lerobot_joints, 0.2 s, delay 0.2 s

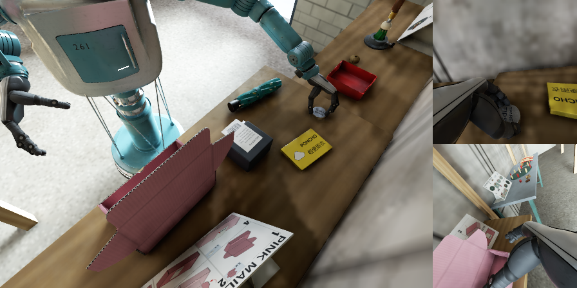R joints 57 32 -43 144 23 -106 150, 485 -96 1075, 59 72 -36, 59 -69 -42, 96, tips 15 -12 123, 21 106 124, 4 106 125. L joints -10 69 5 67 67 -18 52, 446 706 799, 49 -18 -85, -49 -87 -10, 42, tips 16 -15 124, 21 -68 125, 4 -75 126. Torso joints 267. Base. Camera 902 163 1516, -51 15 -85, 30 96 -1
{"right_j1.pos": 57.2, "right_j2.pos": 31.9, "right_j3.pos": -42.9, "right_j4.pos": 143.8, "right_j5.pos": 22.9, "right_j6.pos": -105.7, "right_j7.pos": 150.4, "right_grip.pos": 100, "right_thumb_x.pos": 15.0, "right_thumb_y.pos": -12.0, "right_thumb_z.pos": 123.1, "right_index_x.pos": 21.2, "right_index_y.pos": 105.6, "right_index_z.pos": 124.3, "right_middle_x.pos": 4.0, "right_middle_y.pos": 106.3, "right_middle_z.pos": 125.3, "left_j1.pos": -10.1, "left_j2.pos": 68.6, "left_j3.pos": 5.5, "left_j4.pos": 66.8, "left_j5.pos": 67.2, "left_j6.pos": -17.6, "left_j7.pos": 51.7, "left_grip.pos": 43, "left_thumb_x.pos": 16.4, "left_thumb_y.pos": -14.6, "left_thumb_z.pos": 124.5, "left_index_x.pos": 21.3, "left_index_y.pos": -67.8, "left_index_z.pos": 124.5, "left_middle_x.pos": 3.8, "left_middle_y.pos": -74.6, "left_middle_z.pos": 125.7, "t1.pos": 266.9, "forward.pos": 0.0, "left.pos": 0.0, "turn_left.pos": 0.0}

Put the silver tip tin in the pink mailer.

{"right_j1.pos": 57.2, "right_j2.pos": 31.8, "right_j3.pos": -42.9, "right_j4.pos": 143.8, "right_j5.pos": 22.9, "right_j6.pos": -105.7, "right_j7.pos": 150.4, "right_grip.pos": 100, "right_thumb_x.pos": 15.0, "right_thumb_y.pos": -12.0, "right_thumb_z.pos": 123.1, "right_index_x.pos": 21.2, "right_index_y.pos": 105.6, "right_index_z.pos": 124.3, "right_middle_x.pos": 4.0, "right_middle_y.pos": 106.3, "right_middle_z.pos": 125.3, "left_j1.pos": -23.3, "left_j2.pos": 65.4, "left_j3.pos": 24.6, "left_j4.pos": 84.6, "left_j5.pos": 48.6, "left_j6.pos": -29.2, "left_j7.pos": 67.8, "left_grip.pos": 28, "left_thumb_x.pos": 16.3, "left_thumb_y.pos": -27.9, "left_thumb_z.pos": 122.2, "left_index_x.pos": 21.0, "left_index_y.pos": -63.8, "left_index_z.pos": 123.6, "left_middle_x.pos": 4.3, "left_middle_y.pos": -65.6, "left_middle_z.pos": 123.5, "t1.pos": 267.0, "forward.pos": 0.1, "left.pos": -0.2, "turn_left.pos": 0.0}
